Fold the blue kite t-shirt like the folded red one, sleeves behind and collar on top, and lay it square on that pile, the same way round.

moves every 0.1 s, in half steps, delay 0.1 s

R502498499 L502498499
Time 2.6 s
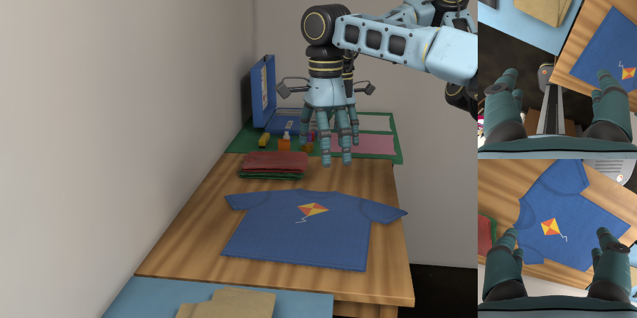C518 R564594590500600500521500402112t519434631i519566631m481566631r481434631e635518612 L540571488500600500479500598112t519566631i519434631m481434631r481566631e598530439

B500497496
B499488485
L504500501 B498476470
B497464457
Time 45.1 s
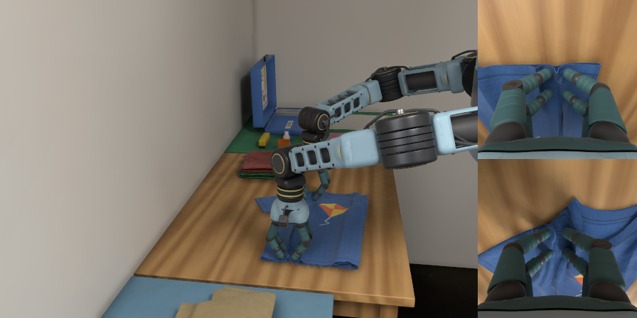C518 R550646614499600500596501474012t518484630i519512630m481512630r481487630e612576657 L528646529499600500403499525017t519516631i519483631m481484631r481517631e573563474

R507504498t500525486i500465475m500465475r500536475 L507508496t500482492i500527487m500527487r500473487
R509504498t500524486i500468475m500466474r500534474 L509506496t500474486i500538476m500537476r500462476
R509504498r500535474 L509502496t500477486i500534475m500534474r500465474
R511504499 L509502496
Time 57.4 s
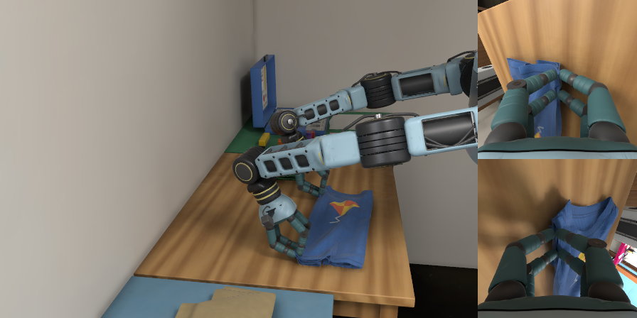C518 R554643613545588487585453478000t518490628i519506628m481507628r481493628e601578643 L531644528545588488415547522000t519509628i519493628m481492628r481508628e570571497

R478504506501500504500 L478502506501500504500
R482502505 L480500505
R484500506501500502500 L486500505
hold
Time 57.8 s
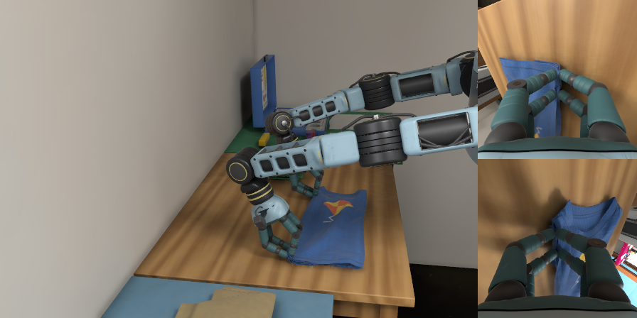C518 R551644614544589488586455477000t518490628i519506628m481507628r481493628e600578639 L527644528544589488414546523000t519509628i519493628m481492628r481508628e571574506

L500498500
hold
hold
hold
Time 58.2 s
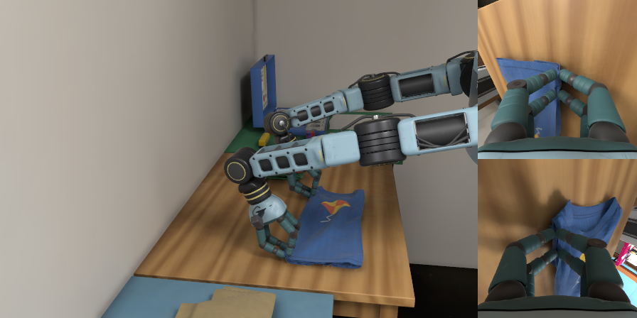C518 R550644614544589488586455477000t518490628i519506628m481507628r481493628e599578638 L526644529544589488414546523000t519509628i519493628m481492628r481508628e572575508

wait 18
R502498499501500502500 L506498500501500502500i500533475m500534474
R502498499501500504500i500467474r500534474 L506496500501500504500t500478487i500532476m500533475r500467476
R502498501503500505500t500517492i500475484m500473483r500526483 L507496498503500505500t500484492i500525485m500526484r500475485
R502498501503500505500t500504499i500495497m500493497r500507497 L507496498502500507500t500498499i500506497m500507497r500494497
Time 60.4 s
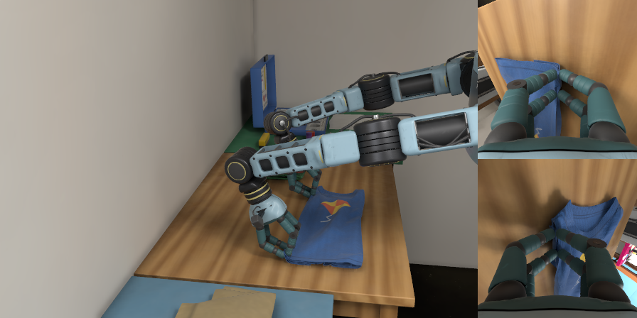C518 R550644614543590488587456477000t518490628i519506628m481507628r481493628e599577639 L527644529543590488413544523000t519509628i519493628m481492628r481508628e571573505

R500498500502500507500t500494502i500510502m500508502r500492502 L504496499502500507500t500507502i500491502m500492502r500508502
R498498501502500507500t500489503i500515503m500514503r500487503 L502494501502500507500t500512503i500486503m500487503r500513503
R496496501502500509500t500488503i500517503m500516503r500485503 L498494499502500507500t500513503i500484503m500485502r500515503
R496496501502500509500i500511502m500511502r500489502 L498494501504500509500i500489502r500510502
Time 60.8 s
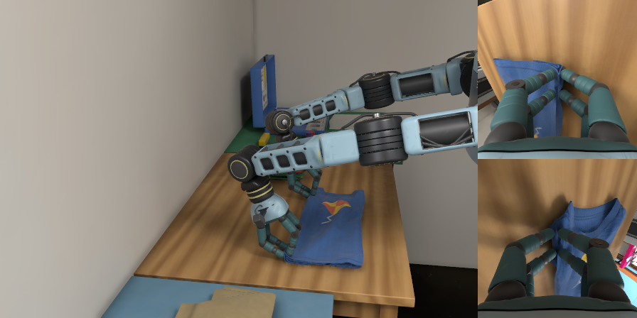C518 R549644615539591490588459476015t518483630i519514630m481515630r481485630e600577640 L526644529539591489412541523016t519517630i519485630m481485630r481515630e570571500

R496496501502500509500t500496500m500506500 L496496501504500509500t500504500
R496496501502500509500t500496500i500505500m500505500r500495500 L496496501504500509500t500504500i500495500m500495500r500505500
R495496503502500509500m500503500 L496496501502500509500m500497500
R495496503502500509500t500495500i500506500m500505500r500495500 L496496501502500509500t500505500i500495500m500495500r500505500
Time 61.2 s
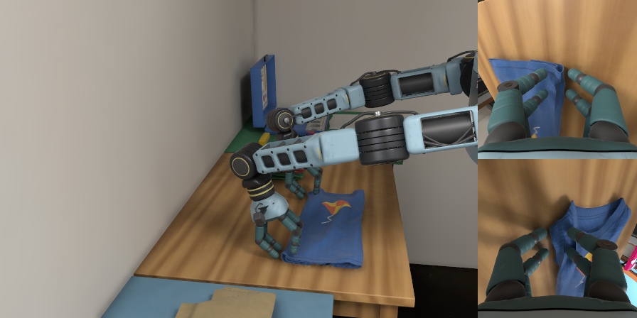C518 R548644615535593491590464476031t518476631i519523631m481524631r481476631e601576642 L525644529535593491410536524032t519524631i519476631m481476631r481524631e570570497

R496496501502500509500i500504500 L498496501502500509500i500496500r500504500
R496494501502500509500t500496500i500504500m500504500r500496500 L496494501502500509500t500503500i500496500r500504500
R496488501503500511500t500498500i500502500 L496488499503500511500m500498500
R495482503505500514500t500498500i500502500m500502500r500497500 L496482501505500514500t500502500i500497500m500498500
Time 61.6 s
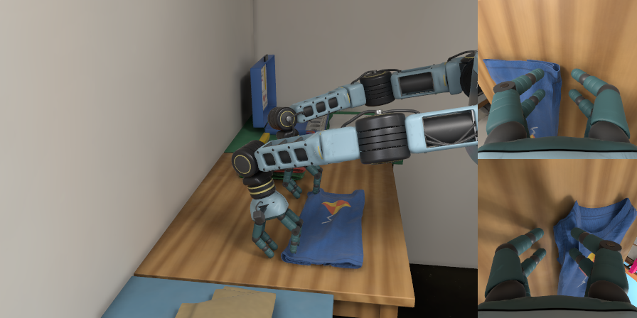C518 R546643615530595492592469476040t518472631i519528631m481528631r481472631e602576644 L524643530530595491408531524040t519528631i519472631m481472631r481528631e570568494

R496476501506500516500 L498476501506500516500
R498474501505500518500t500498500i500502500m500502500r500498500 L498472501505500518500t500502500i500498500m500498500r500502500
R498472501505500518500i500502500m500502500 L498472499505500518500m500498500e501470465
R498472501504500518500t500497500i500503500m500503500r500497500 L498470501505500518500t500503500i500497500m500497500r500503500
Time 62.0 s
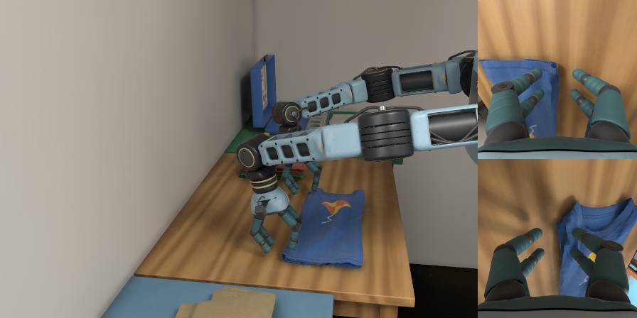C518 R545640616522598495594478475044t518470631i519530631m481530631r481470631e604573649 L523639530521598494406522525044t519530631i519470631m481470631r481530631e570564487

R498464499503500519500 L500464500505500518500i500498500
R502456501505500520500t500497500i500504500m500504500r500497500 L502458499505500518500t500503500i500497500m500497500r500504500
R504450499505500520500i500503500m500503500 L505450497507500519500r500503500
R507448496505502520500t500497500i500504500m500504500r500497500 L506448500507502519500t500503500i500497500m500496500r500504500
